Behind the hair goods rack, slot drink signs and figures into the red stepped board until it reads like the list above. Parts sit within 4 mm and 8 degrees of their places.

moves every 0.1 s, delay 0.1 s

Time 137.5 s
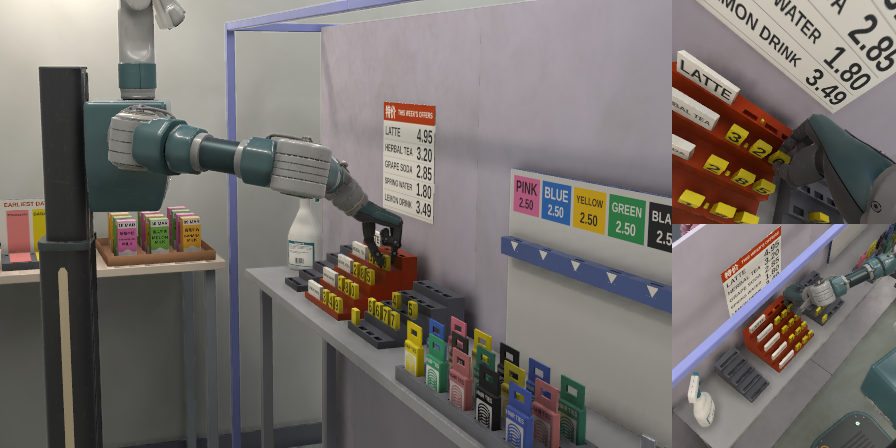C509 R527597759514599505594485530004t515533625i516559626m506545563r490542556l478542551e484540667

R498499501501500498500t500497500m500500505r500499506l501498505
R498495501m500497506l501499504
R499490500500500499500m500499507r500500503l501499506
R500482495m500500505r500500502
R500478487m500501504r500500502l500499504e495484487
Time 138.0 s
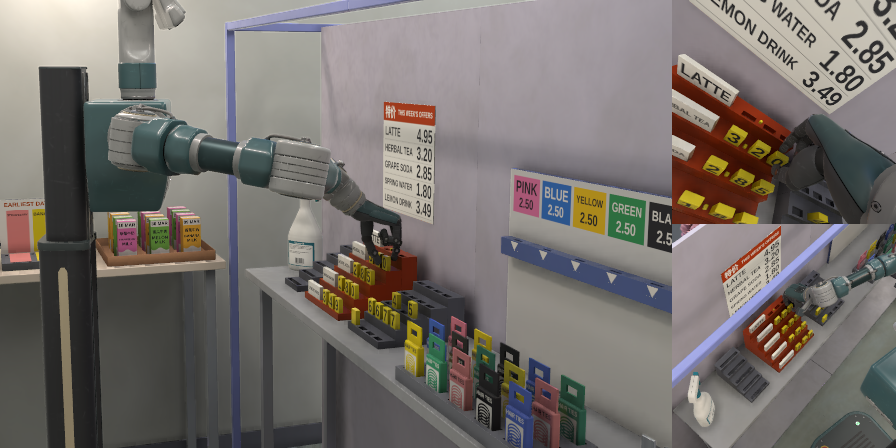C509 R527595759516598506594483530009t515529625i515564626m507542569r490541562l479540556e484540666

R502484473500500499500l500500502
R502497459500499499500m500500502r500500502l500500501
R503511450500498499500r500500502
R504519448500497498500e468506458
R504523451e468505462
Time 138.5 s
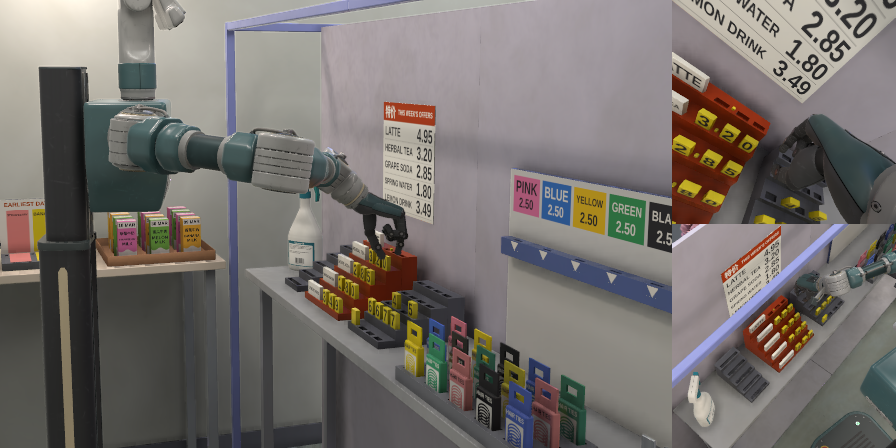C509 R528591743518598506593481531010t515529625i515564626m507543574r490540565l479539559e476537652

R503523457500499499500e471505469
R502520469e479504479
R501516481
R500508492
hold
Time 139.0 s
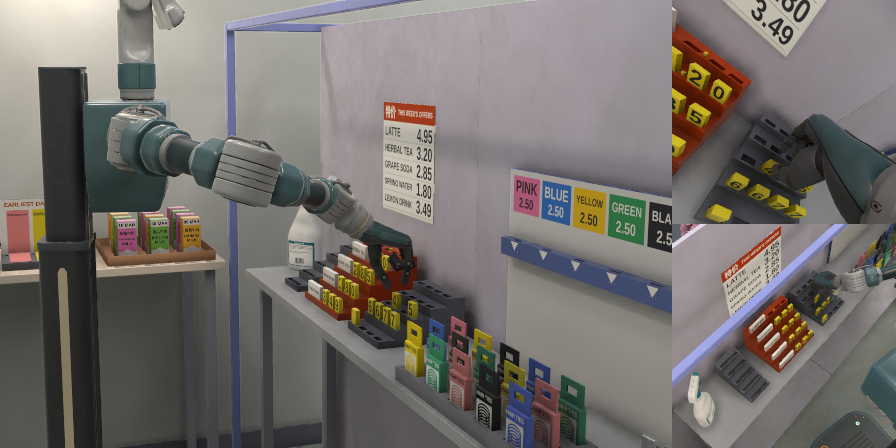C509 R530602723519598507592480533010t515529625i515564626m507543574r490540566l479539559e463539638

hold
hold
R499512501t500506500i501494500
R500522501
R499519501i501494500
R499506502t500505500i500494500
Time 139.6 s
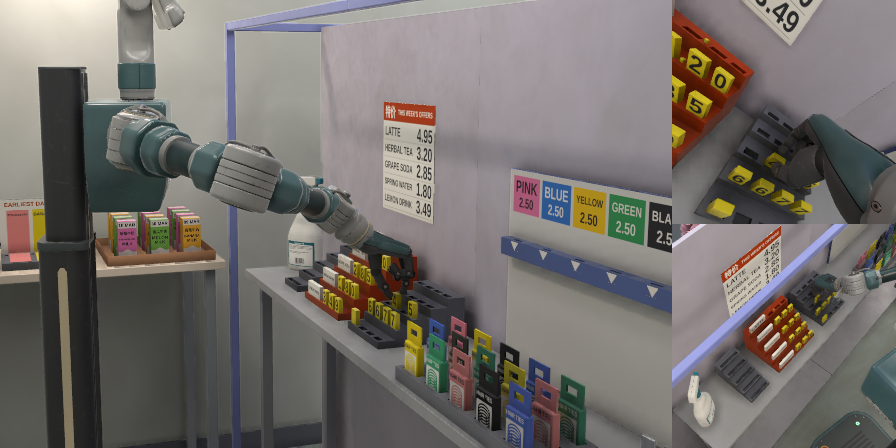C509 R530607723519598507592480533004t515533625i516560626m507543574r490540566l479539559e464542639

Rt500505500i500494500
Rt500501499i500497499
Rt500505498i501494497
R499499500t501510496i502490495m500500497r500500497l500500497
R499491500t501512496l501500497
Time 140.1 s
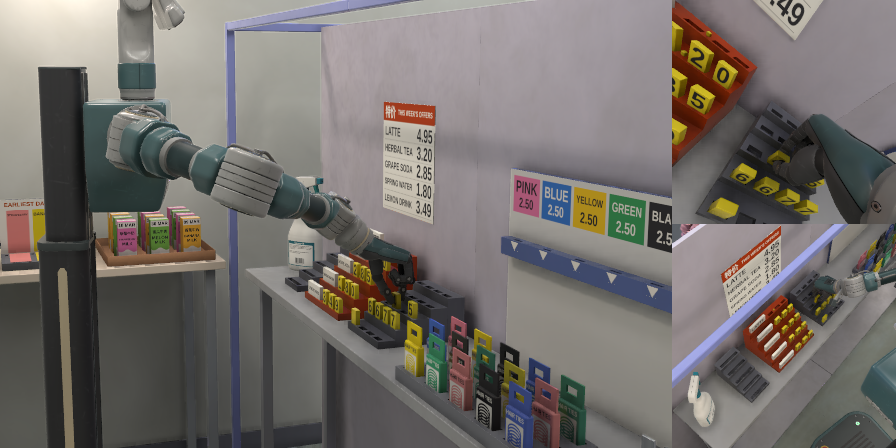C509 R530609723519598507592480533000t515535625i516556626m507543574r490540566l479539559e464543639

R499479502m500500497
R499466512t501510497m500500497r500500497l501501498
R497459524m500500497l501500498e512484509
R496460538500500501500m500500497r500500497l500500498e522484520
R495466547499501502500i501491497m500500497r500500497l500500498e530484531
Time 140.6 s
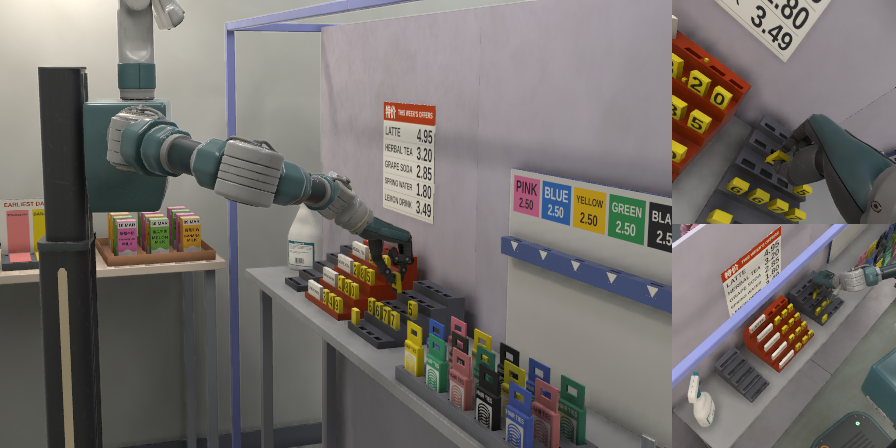C509 R530595729519598507592480533000t515536624i516556625m507544569r491540561l479540555e468536643

R494473554499501502500e533489539
R494477556499502502500m500500497r500501497l500501498e533490545
R494480557499502502500e531490550
R495482558499502502500m500500497r499501498l500501498e528492553
R497484559
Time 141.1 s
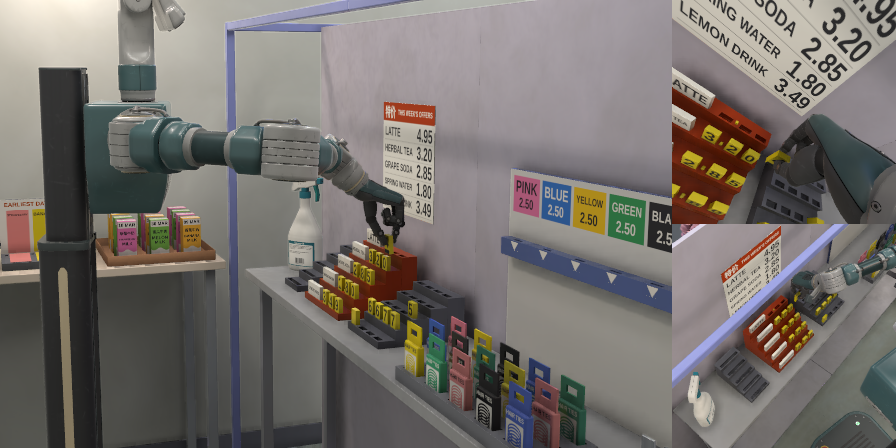C509 R527583754516599505594484531000t515536624i516556625m507544565r491541558l479540553e482532661

R498490557500501501500
R501498548m500501499r500502499l500501499e513499547
R501507536e508501535
R501514519
R500518507
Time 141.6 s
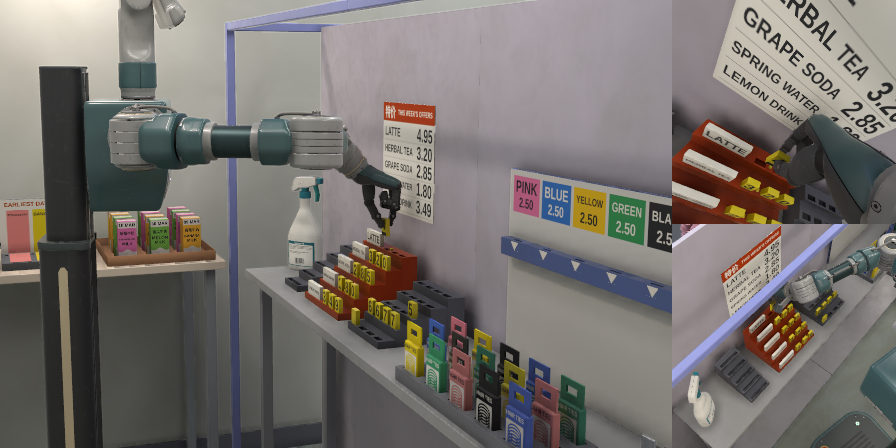C509 R527580780514599504595485529000t515536624i516556625m507545563r490543556l478542551e491530686

R499512501
hold
hold
R500503500
R502506499
